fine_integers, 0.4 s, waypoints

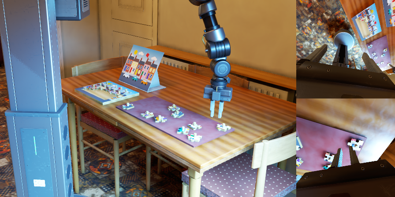R 15 -722 840, -1 1 -100, -32 -95 0, 22. L 316 27 1257, 0 0 -100, 0 -100 0, 110. Base. Camera -1392 -494 1420, 94 4 -34, 5 -100 1
1523,-72225,83996,-30950,5143,123,2197,31558,2709,125711,31412,0,-1,11000,0,0,0

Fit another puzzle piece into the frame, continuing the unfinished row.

-833,-75340,82496,-30964,5412,68,2197,31662,2788,125665,31414,1,4,11000,-5,-13,9
